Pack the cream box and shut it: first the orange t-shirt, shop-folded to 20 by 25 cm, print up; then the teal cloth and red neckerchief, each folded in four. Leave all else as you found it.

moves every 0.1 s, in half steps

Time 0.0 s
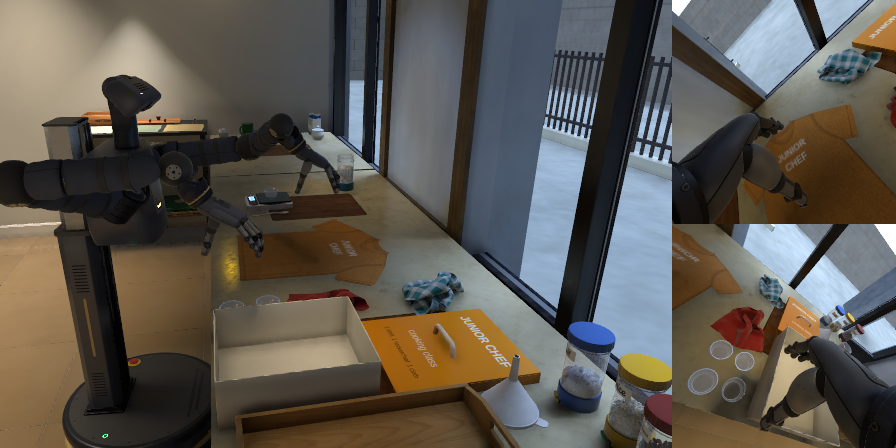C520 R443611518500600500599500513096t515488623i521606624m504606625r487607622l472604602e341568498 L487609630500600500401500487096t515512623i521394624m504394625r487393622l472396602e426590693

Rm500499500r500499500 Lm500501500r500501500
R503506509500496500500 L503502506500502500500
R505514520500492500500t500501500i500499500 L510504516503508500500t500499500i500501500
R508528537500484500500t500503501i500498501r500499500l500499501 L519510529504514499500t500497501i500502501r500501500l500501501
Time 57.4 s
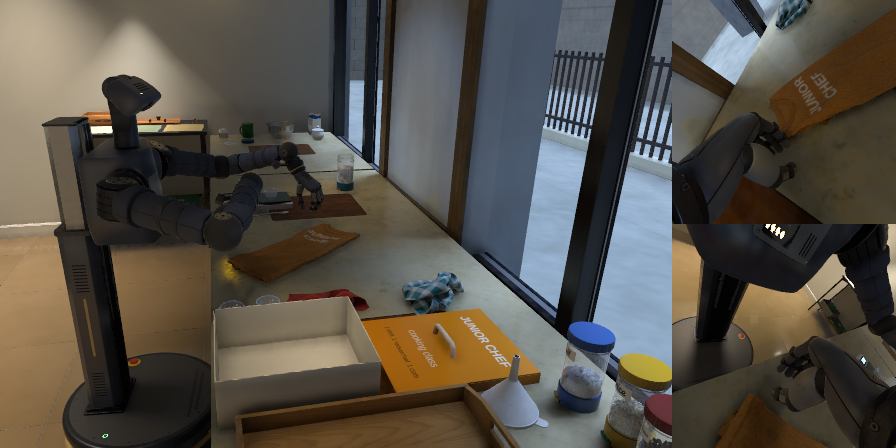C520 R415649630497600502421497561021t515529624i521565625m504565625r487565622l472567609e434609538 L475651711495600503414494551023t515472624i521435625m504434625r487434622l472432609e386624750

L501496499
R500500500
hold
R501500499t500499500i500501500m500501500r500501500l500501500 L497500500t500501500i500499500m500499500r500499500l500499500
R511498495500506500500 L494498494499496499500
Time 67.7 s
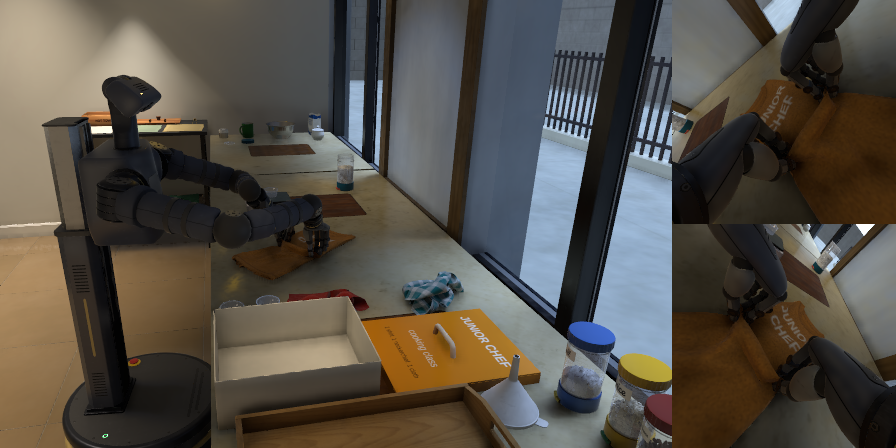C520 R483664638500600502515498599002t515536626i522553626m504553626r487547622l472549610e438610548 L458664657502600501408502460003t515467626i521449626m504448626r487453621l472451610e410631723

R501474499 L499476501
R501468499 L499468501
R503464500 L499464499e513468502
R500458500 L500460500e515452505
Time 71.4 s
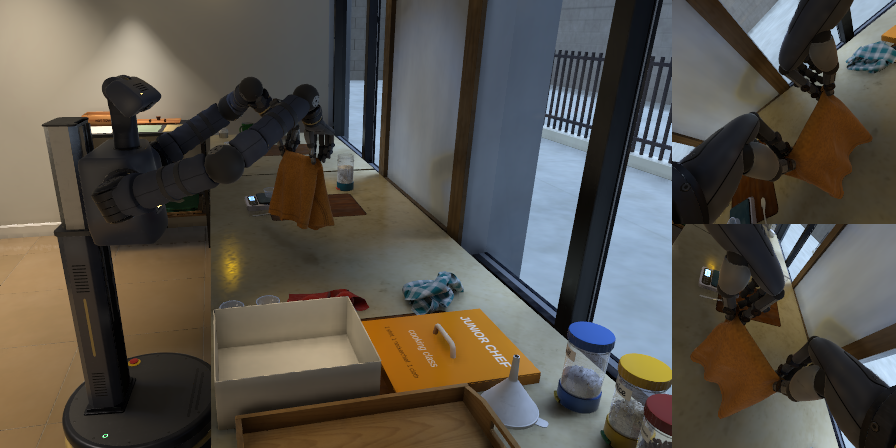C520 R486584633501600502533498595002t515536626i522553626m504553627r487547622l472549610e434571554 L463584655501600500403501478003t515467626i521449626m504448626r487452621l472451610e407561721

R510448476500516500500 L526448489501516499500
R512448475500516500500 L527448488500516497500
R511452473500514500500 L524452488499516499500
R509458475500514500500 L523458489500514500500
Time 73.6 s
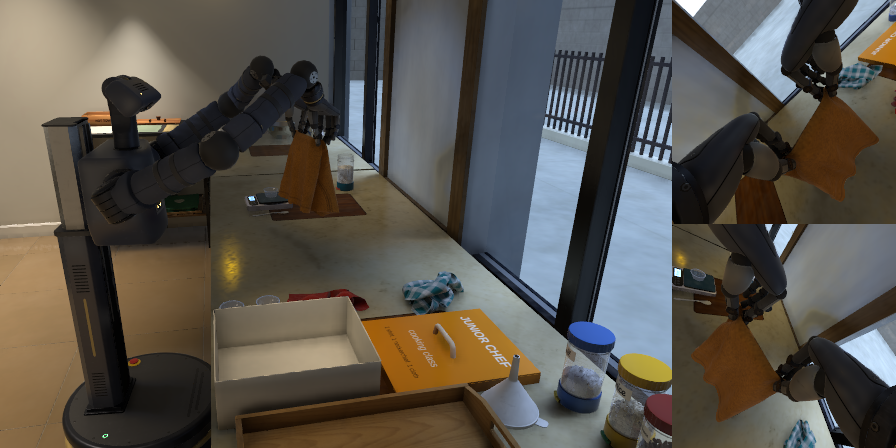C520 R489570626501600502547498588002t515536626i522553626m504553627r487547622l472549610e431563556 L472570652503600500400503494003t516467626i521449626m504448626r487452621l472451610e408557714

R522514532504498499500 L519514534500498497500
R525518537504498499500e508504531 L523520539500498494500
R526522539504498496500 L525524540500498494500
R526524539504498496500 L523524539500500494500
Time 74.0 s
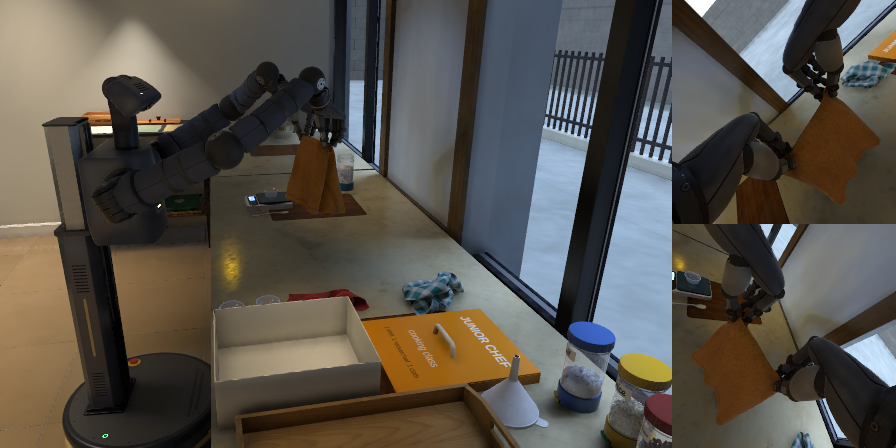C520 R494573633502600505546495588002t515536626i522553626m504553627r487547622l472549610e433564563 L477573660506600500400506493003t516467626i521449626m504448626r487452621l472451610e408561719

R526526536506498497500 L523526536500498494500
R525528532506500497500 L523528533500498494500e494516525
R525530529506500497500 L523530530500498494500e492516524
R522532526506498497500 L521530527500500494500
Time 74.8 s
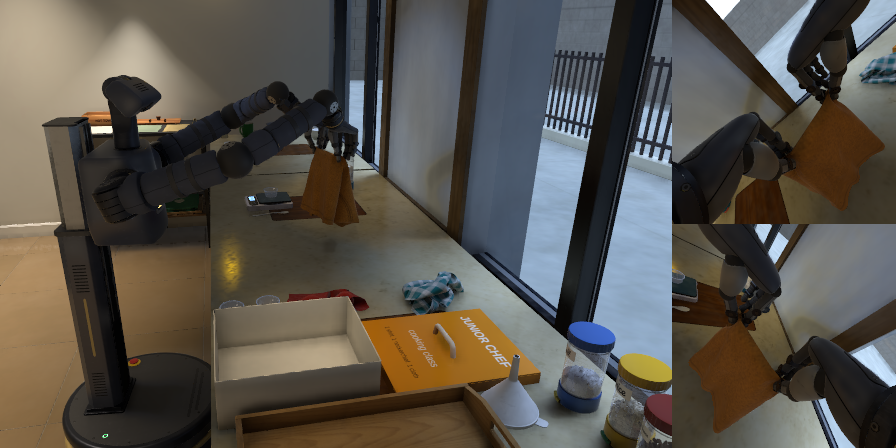C520 R505587647506599512544486589002t515536626i522553626m504553627r487547622l472549610e437573572 L487587673515599501402515491003t516467626i522449626m504448626r487452621l472451610e407570729

R522542515507500496500 L519544517500500492500
R521548513507500496500 L519548515500500492500
R520550512507500496500e509528492 L518550513502500493500
R517548509507500496500 L517548512502500493500
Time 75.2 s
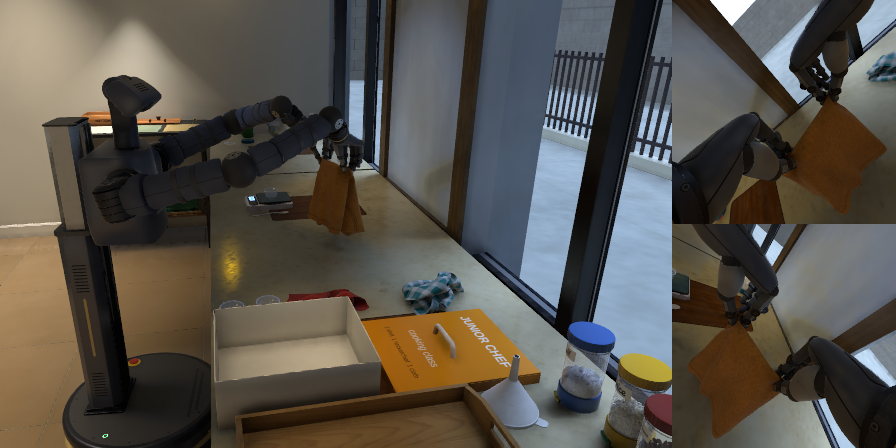C520 R509596650508598517544481588002t515536626i522553626m504553627r487547622l472549610e439579572 L492596676519598502402520491003t516467626i522449626m504448626r487452621l472451610e407576732

R511546506507500496500 L511546509499500493500
R504542502506500497500 L503542503500500494500e495518513
R496538496 L494538497502500496500e496512510
R485536487 L483534488e497512508
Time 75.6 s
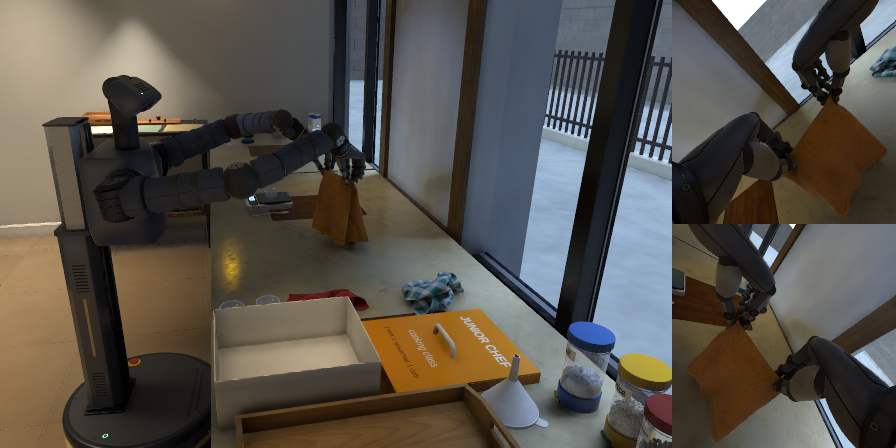C520 R511606651510597521543477587002t515536626i522553626m504553627r487547622l472549610e440586568 L493607677524597502403524491003t516466626i522449626m504448626r487452621l472451610e406580735

R474532481 L474532484e497512508
R465532475 L465532478e498508504
R460530472 L461532474
R460530472 L458530471
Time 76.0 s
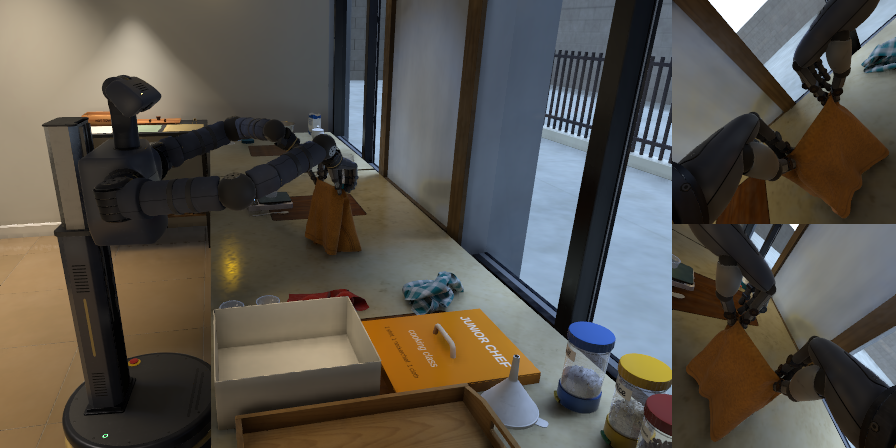C520 R504613646511597521543476587002t515536626i522553626m504553627r487547622l472549610e440589556 L487614672524597502403524491003t516466626i522449626m504448626r487452621l472451610e406583736

R460528472 L460528472
R461528474 L462528475
R465528475e484508452 L464528476
R467528477e485506459 L464528476
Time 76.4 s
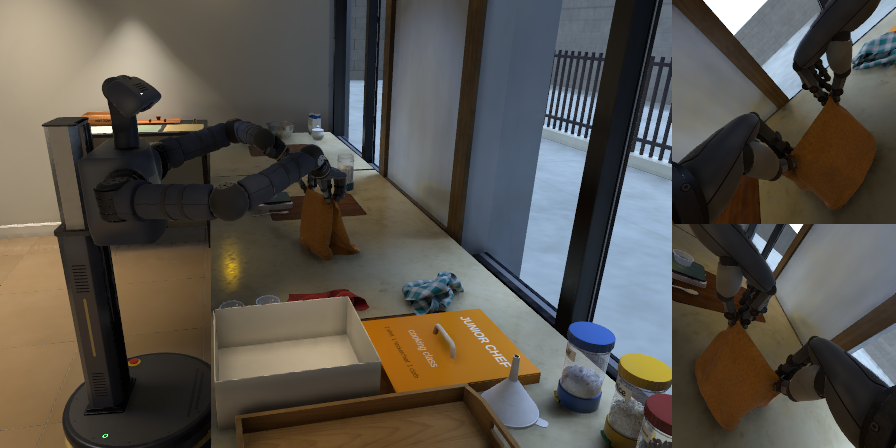C520 R496620640511597521544476587002t515536626i522553626m504553627r487547622l472549610e437592545 L479620667524597502404525491003t516466626i522449626m504448626r487452621l472451610e406585736

R465526475e483508456 L464528476
R464526474e484508460 L464526476
R464524476 L465524475
R464526476 L465526475
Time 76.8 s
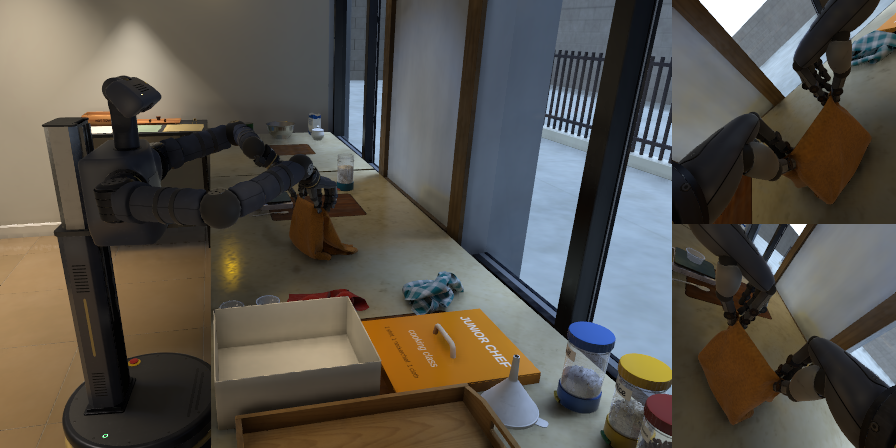C520 R489625635511597521543476587002t515536626i522553626m504553627r487547622l472549610e433593536 L471626661524597502403525491003t516466626i522449626m504448626r487452621l472451610e408587735

R465526475 L464526476e509502492
R465526475 L462526475e510504490
R462526475 L462526475e512504486
R464528474 L464528476
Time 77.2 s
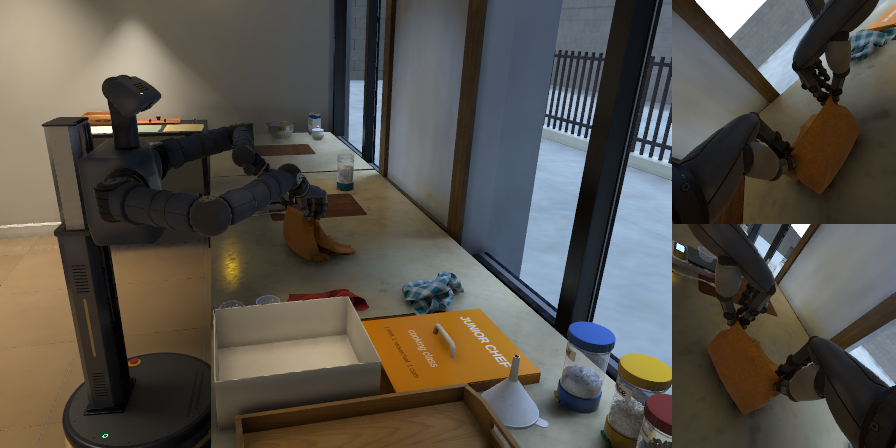C520 R481631630511597521543476587002t515536626i522553626m504553627r487547622l472549610e429595528 L463631656524597502403524491003t516466626i522449626m504448626r487452621l472451610e410588732

R465528475503500500500 L467526477
R465528475 L465528475499500499500
R465526475 L464528476
R464526476 L464528476501500499500
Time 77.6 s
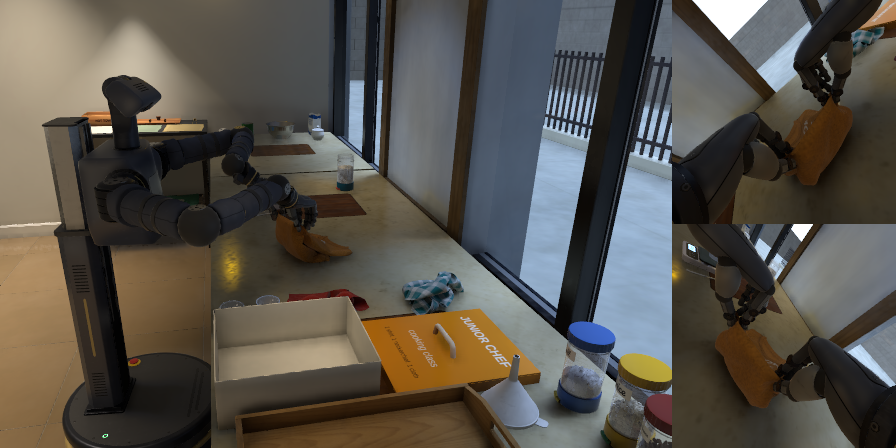C520 R474637625511597522544475587002t515536626i522553626m504553627r487547622l472549610e424598521 L456637651525597502404525491003t516466626i522449626m504448626r487452621l472451610e413591729

R465528478501498499500 L464528476501500499500
R467528477 L464528476
R465528475 L464528476e518512472
R465526475501500499500 L464526476500500497500e518510469
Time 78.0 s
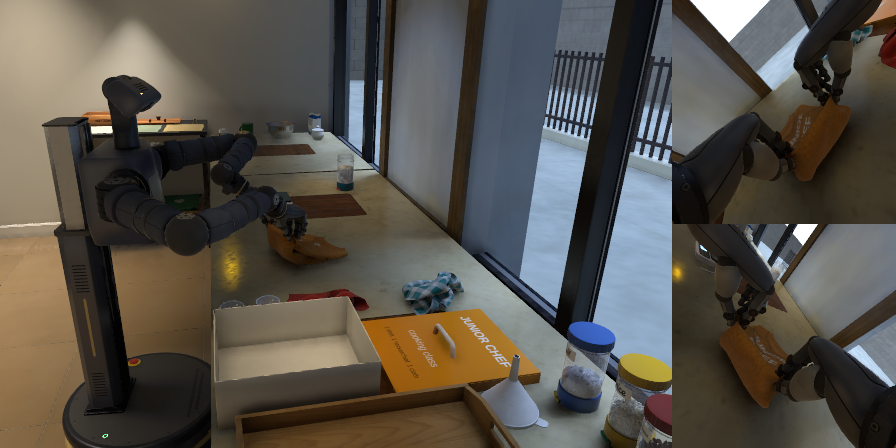C520 R466643620511597523543474587002t515536626i522553626m504553627r487547622l472549610e419601514 L448643646526597502404526491003t516466626i522449626m504448626r487452621l472451610e417594723

R465526475e470510471 L464526476
R464528476503500500500e468504470 L464528476
R464524476e468502472 L465526475501500499500
R464526476 L464526476
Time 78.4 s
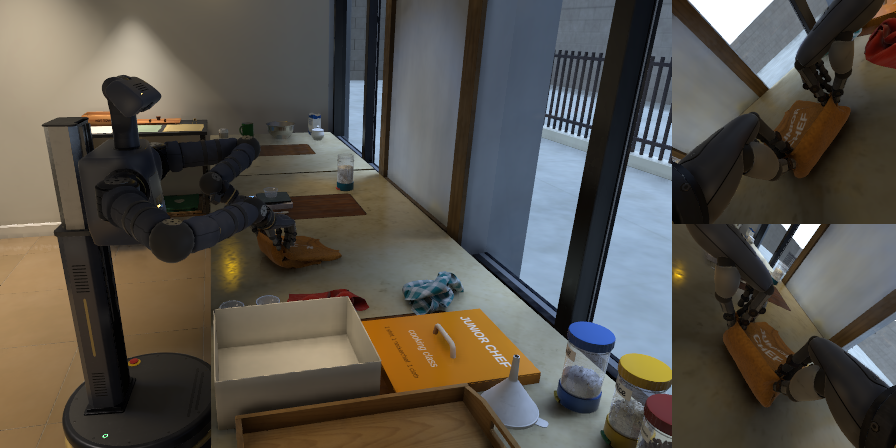C520 R460648615512596525543472586002t515536626i522553626m504553627r487547622l472549610e412602508 L442648641527596502404528491003t516466626i522448626m504448626r487452621l472451610e421598715

R465526475501500499500 L464524476500500497500
R464528474 L464526476e517510454
R464526474 L464526474e517498445
R462524475503500500500 L462526475501500499500e517502445
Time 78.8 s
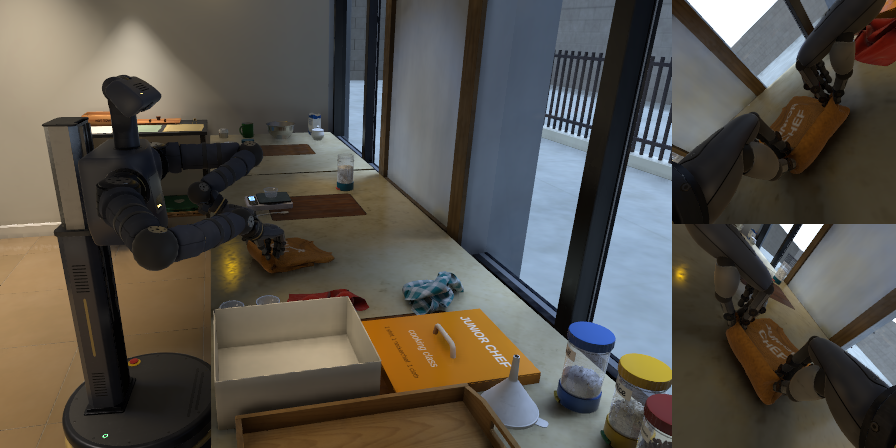C520 R451654609513596526543471586002t515536626i522553626m504553627r487547622l472549610e404605503 L433655635529596502405529491003t516466626i522448626m504448626r487452621l472451610e424600705

R464524476 L464526476
R468524478 L467524479500500497500
R471520481 L471520481
R476516484501500499500 L476516484e505510465
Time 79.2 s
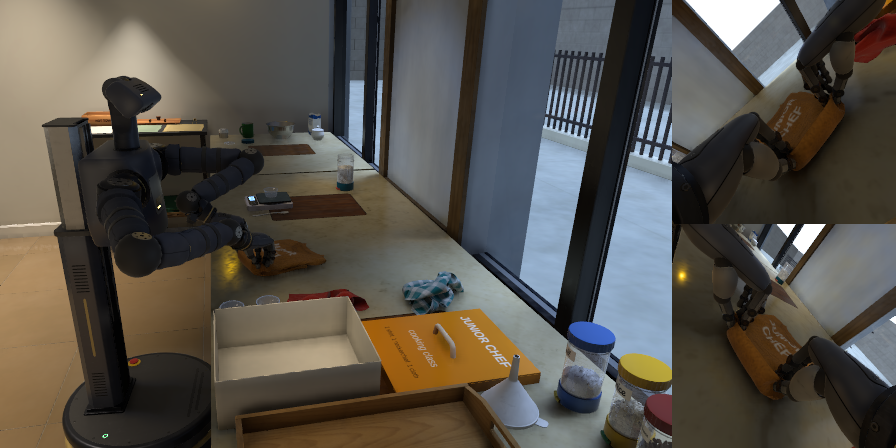C520 R444659604513595527543470585002t515536626i522553626m504553627r487547622l472549610e397606498 L426660631531595502405531491003t516466626i522448626m504448626r487452621l472451610e426605695

R483512488 L482512490e502500470
Le502496487
hold
R500500500 L500500500
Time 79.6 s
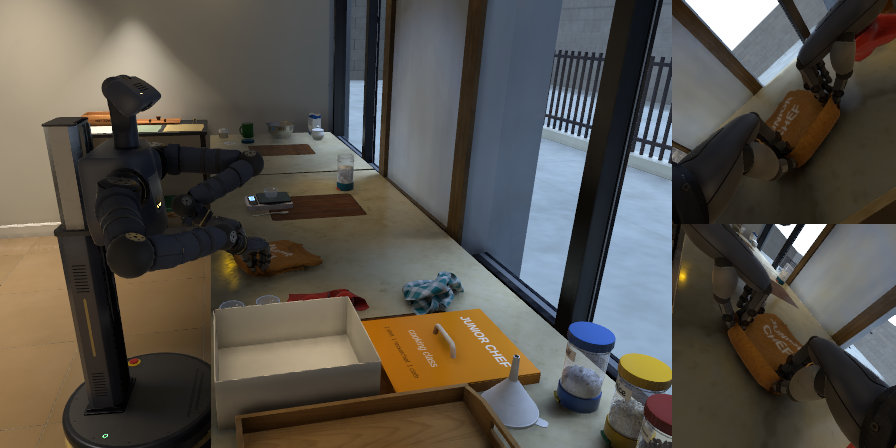C520 R442661603514595527543469585002t515536626i522553626m504553627r487547622l472549610e394606497 L424661629531595503405531491003t516466626i522448626m504448626r487452621l472451610e427605691

hold
Rl500501500 Lt501479493
Rt501513495i499494498m500499498r500506500l499505500 Lt501486495i499505498m500499498r500495501l499495500
Rt500499498i499507500m500509499r499513500l498517501 Lt500500498i500490501m500489499r500489501l498486501
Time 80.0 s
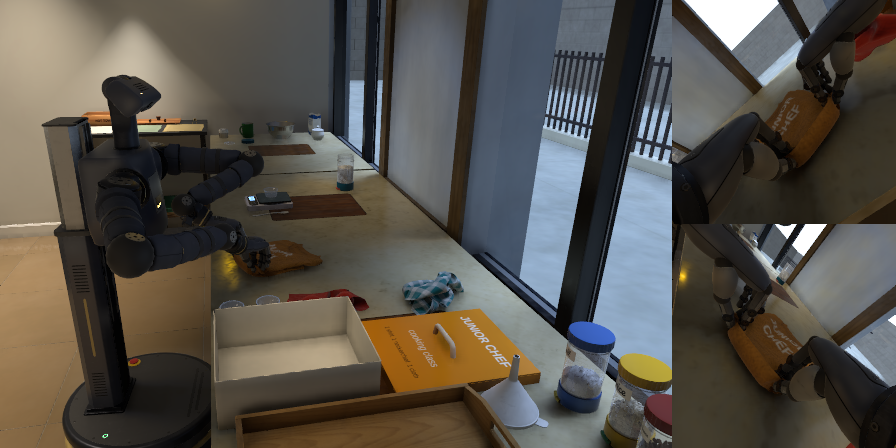C520 R442661603514595527543469585002t515536626i522553626m504553627r487547622l472549610e394606497 L424661629531595503405531491003t516466626i522448626m504448626r487452621l472451610e427605691

Rt500488498i499515500m500515499r499520500l500523501 Lt499509499i500483501m500487500r500480500l499479501
Rt500486499i499517499m500516499r500515500l501517500 Lt500511499i500481500m500485500r500485500l500484500
Rt500487500i499514498r501509500l502508499 Lt500511500i499483498m500490500r501492499l501492499
Rt500494500i500505499m500504500r501506500l501503499 Lt500505500i500493498r501494500l502495499
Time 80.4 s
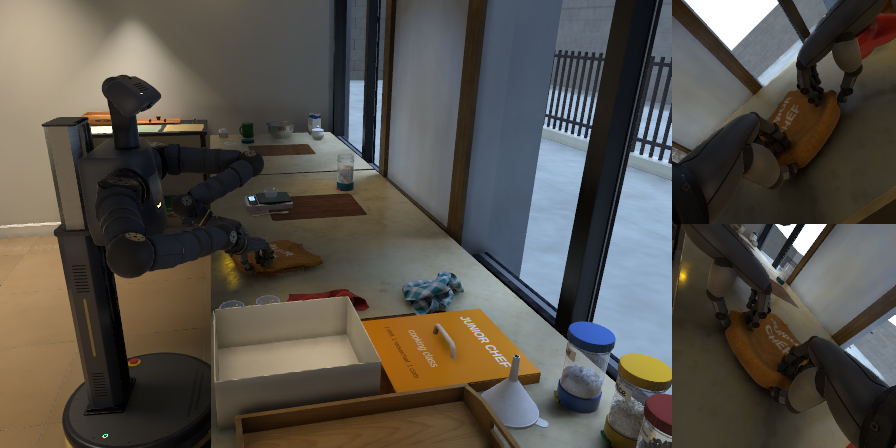C520 R442661603514595527543469585030t515525624i521570626m504570625r487566622l472571610e394606497 L424661629531595503405531491030t515476624i521431626m504432625r487434622l471431610e427605691

Rt500499500 Lt500501500i500499499m500498500
Rm500499500 Lt500499500r500496500
Ri500499500 Li500502500
hold
hold
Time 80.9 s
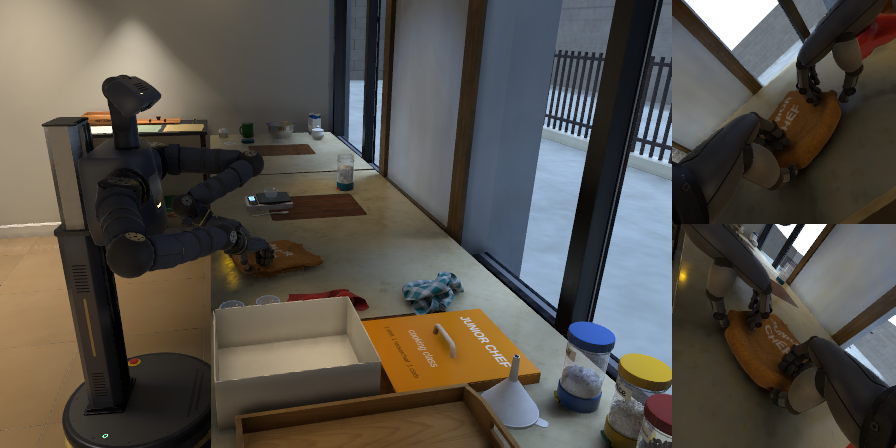C520 R442661603514595527543469585032t515523624i521570625m504570625r487570622l472572610e394606497 L424661629531595503405531491032t515476624i521430625m504430625r488430622l473428610e427605691

R500488500497500503500 L501488501500500503500e501474501
R503474500494500503500t500499500m500501500r500501500l500501500e503496500 L503472503500500506500t500501500i500499500r500499500l500499500e501448504
R508460500490500504500e513486505 L504458504498500510500e497432514
R513456502489500505500i500501500r500501500 L504454507500500514500m500499500e492432524
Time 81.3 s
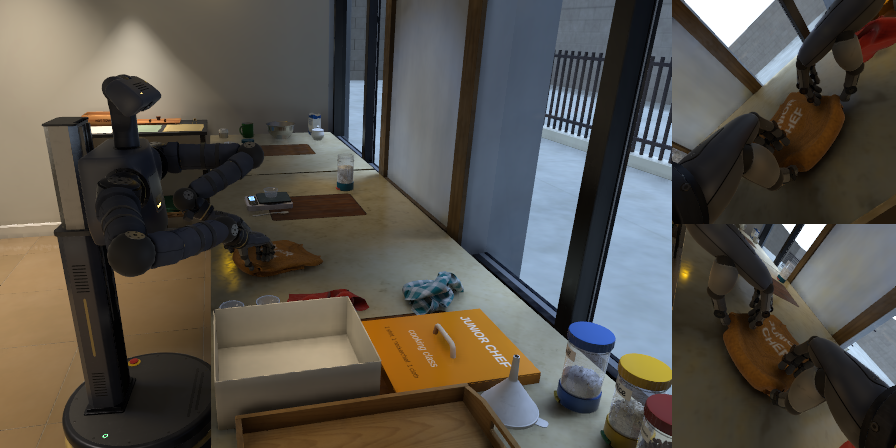C520 R442656602512596524543474586032t515523624i521570625m504571625r487571622l472573610e396604498 L424656630527596502404527491032t515477624i521429625m504430625r488429622l473427610e426596693

R520456506489500505500 L512456513500500514500e491446542
R527464513490500507500 L521464519498500513500e486466552
R538472522491500505500 L533472526498500510500
R547478532493500504500r500501500 L547476532500498508500l500499500
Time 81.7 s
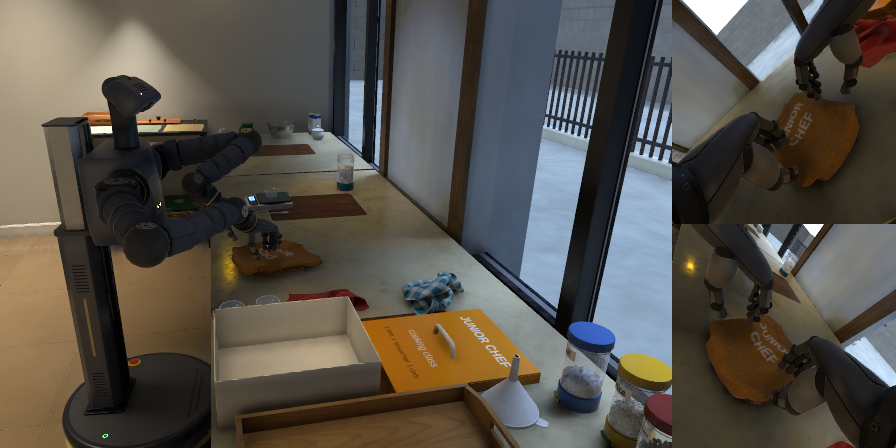C520 R448648605508598516544482588033t515523624i521571625m504571625r487571622l472573610e403601502 L428648633518598502402518490033t515477624i521429625m504429625r488429622l473427610e424587703

R554480539491502503500 L559480538500498508500
R558484544491502503500 L563484540500498508500
R558490544493502504500e560484554 L560490540498500507500e473492562
R556496541494502503500t500499500m500501500l500501500 L557496540498500507500t500501500i500499500r500499500
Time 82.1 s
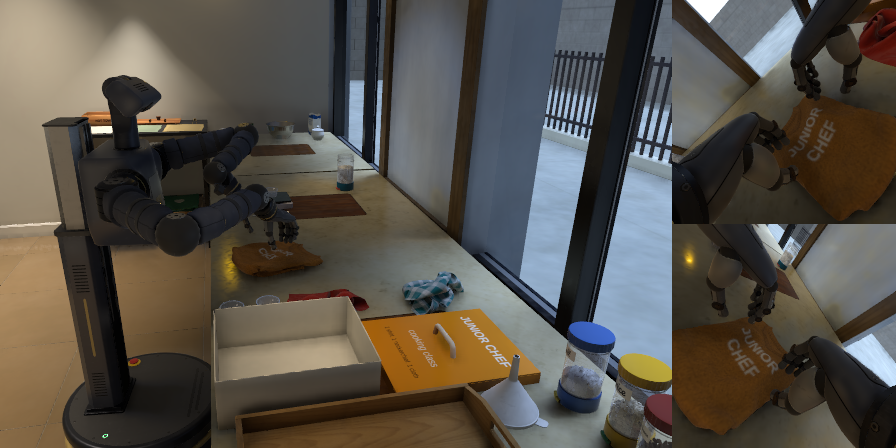C520 R460645613505599510545489588033t515523624i521571625m504571625r487572622l472573610e417599513 L441645641512599501401512489033t515477624i521429625m504429625r488429622l473426610e418585717

R556502538493502501500 L557504540498498507500
R556510538493502501500 L559510538498498507500
R557516540494502503500 L557518540498498507500
R553522538494502503500i500501500 L554522537498498507500m500499500l500499500e487512527
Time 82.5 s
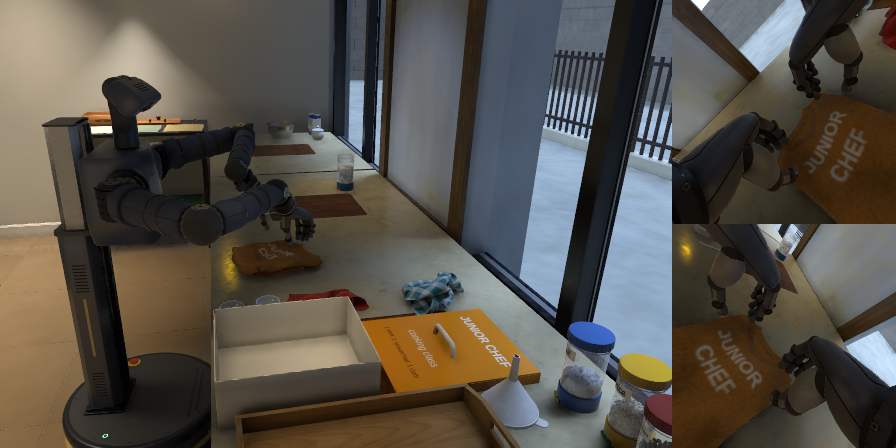C520 R472647622503600505547494588035t515522624i521571625m504572625r487572622l472574610e427598525 L453647650506600501401506488034t515478624i521428625m504429625r488428622l473426610e414588726

R546526534494502503500 L547526532500498506500
R538530525496500501500 L538530525500498506500
R526536516497500500500 L524536516
R515540510 L515538510
